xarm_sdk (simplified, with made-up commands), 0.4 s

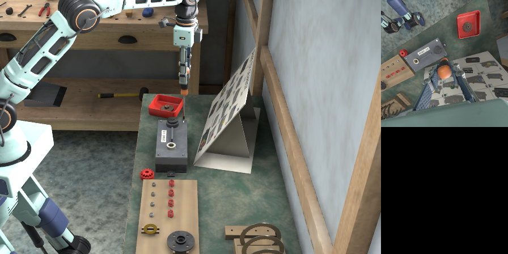R 477 411 250, 0 -1 -100, -1 100 -1, 32. Base. Camera 799 -1054 1051, -16 81 -56, 98 22 3
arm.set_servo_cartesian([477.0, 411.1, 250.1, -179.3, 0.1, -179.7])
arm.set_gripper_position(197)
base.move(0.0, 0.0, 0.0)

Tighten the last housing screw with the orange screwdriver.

arm.set_servo_cartesian([476.2, 411.1, 245.1, -179.5, 0.3, -198.7])
arm.set_gripper_position(139)
base.move(-0.1, 0.1, 0.0)
